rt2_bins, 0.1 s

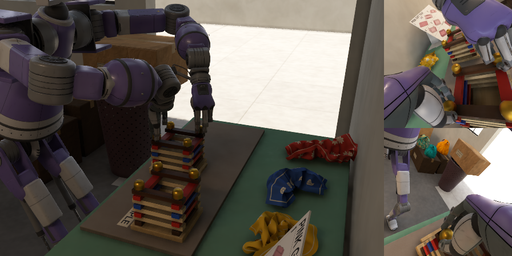R 416 -25 139, 0 -1 -100, -54 84 -1, 17, tips 16 32 124, 25 63 125, 6 64 125, -10 40 61. L 514 79 139, 0 1 -100, -54 84 1, 17, tips 16 -32 124, 24 -63 125, 5 -64 125, -10 -40 61. Base. Camera 922 -1007 634, -34 85 -39, 93 37 1

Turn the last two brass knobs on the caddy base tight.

0 128 128 128 129 127 102 250 128 128 128 128 128 128 128 128 128 128 128 128 128 128 128 128 127 102 250 128 128 128 128 128 128 128 128 128 128 128 128 128 128 128
